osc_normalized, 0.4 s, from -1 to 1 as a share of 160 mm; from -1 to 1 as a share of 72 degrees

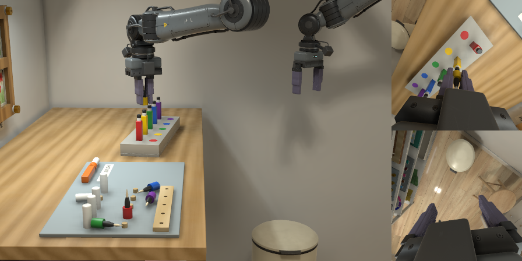R 80 -250 140, 0 0 -100, -17 -99 0, 94. L 341 239 140, -1 -1 -100, 38 93 -1, 19. Base. Camera -761 1309 437, 63 -74 -25, -76 -65 0

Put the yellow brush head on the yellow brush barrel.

[0.000, 0.000, 0.000, 0.000, 0.000, 0.000, -1.00, 0.001, 0.001, -0.041, 0.001, -0.001, 0.007, 0.73, 0.000, 0.000, 0.000]
